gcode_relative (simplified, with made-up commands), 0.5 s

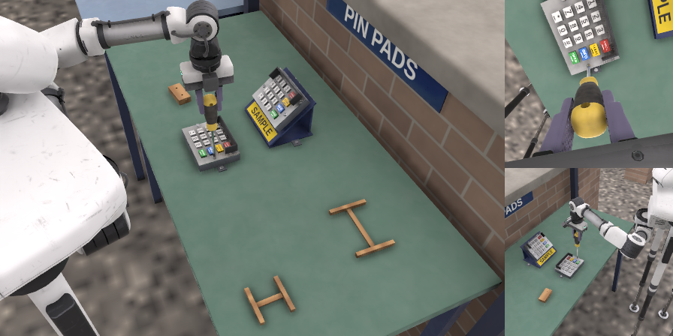R 619 129 204, 1 -1 -100, 89 -45 1, 31. Base. Camera 99 -559 913, 47 49 -73, 73 -69 1

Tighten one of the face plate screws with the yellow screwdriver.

G91 G1 X0.3 Y0.3 Z-3.6 A-0.3 B0.3 C-10.8 S21.3
